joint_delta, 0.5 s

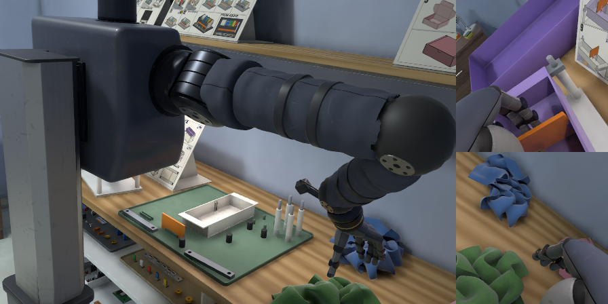R joints 54 95 -99 129 13 -42 87, 359 -403 152, 0 0 -100, 98 -19 0, 96, tips 15 -12 123, 21 106 124, 4 106 125, -13 107 122, -28 104 102. L joints 8 30 23 81 -6 -73 53, 453 643 103, 5 5 -100, -25 -97 -6, 20, tips 15 -29 125, 24 -64 125, 7 -64 125, -10 -40 65, -22 -39 58. Torso joints 829. Base. Camera -450 -694 653, 74 60 -31, 65 -76 8

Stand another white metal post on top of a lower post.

R500500500499500501500500 L489524493612555413447501t500500500i500500500m500500500r500499501l500500501 B500500500
